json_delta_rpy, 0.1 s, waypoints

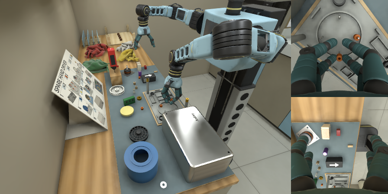R 372 -396 1043, -1 0 -100, -100 1 1, 112, tips 19 -66 131, 19 66 131, -19 66 131, -19 -66 131. L 372 88 923, 16 15 -98, 70 -72 0, 8, tips 19 12 131, 19 -12 131, -19 -13 131, -19 12 131. Base. Camera 655 659 1440, -20 -76 -62, -96 28 -3

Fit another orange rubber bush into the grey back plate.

{"right": {"position": {"x": -0.2, "y": 0.5, "z": -0.1}, "thumb": {"thumb_x": 0.0, "thumb_y": 0.1, "thumb_z": 0.1}, "index": {"index_x": 0.0, "index_y": -0.2, "index_z": 0.1}, "middle": {"middle_x": 0.0, "middle_y": -0.2, "middle_z": 0.1}, "ring": {"ring_x": 0.0, "ring_y": 0.2, "ring_z": 0.1}}, "left": {"position": {"x": 0.1, "y": -0.1, "z": -2.9}, "rotation": {"roll": -0.8, "pitch": -0.5, "yaw": 0.2}, "thumb": {"thumb_x": 0.0, "thumb_y": -0.2, "thumb_z": -0.4}, "index": {"index_x": 0.0, "index_y": -0.3, "index_z": 0.1}, "middle": {"middle_x": 0.0, "middle_y": 6.0, "middle_z": -2.0}, "ring": {"ring_x": 0.0, "ring_y": -6.0, "ring_z": -2.0}}, "base": {"forward": 0.3, "left": -0.8, "turn_left": 0.0}}
